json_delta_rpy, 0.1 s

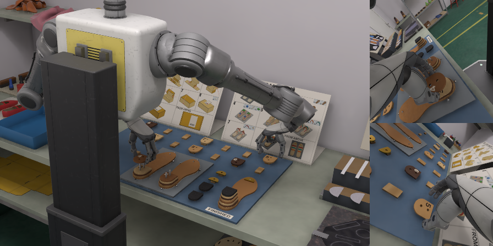R 659 -295 49, 0 0 -100, 0 100 0, 69, tips 12 8 134, 26 93 135, 7 93 135, -11 44 71. L 267 65 92, 0 0 -100, 0 100 0, 46, tips 13 -18 134, 26 -81 135, 7 -81 135, -11 -47 60. Base. Camera -1089 -947 989, 78 48 -41, 53 -85 3

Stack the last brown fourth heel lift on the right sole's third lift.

{"left": {"position": {"x": 0.1, "y": -0.6, "z": -1.8}, "rotation": {"roll": -0.2, "pitch": 0.2, "yaw": 0.3}, "grip": 0.31}}
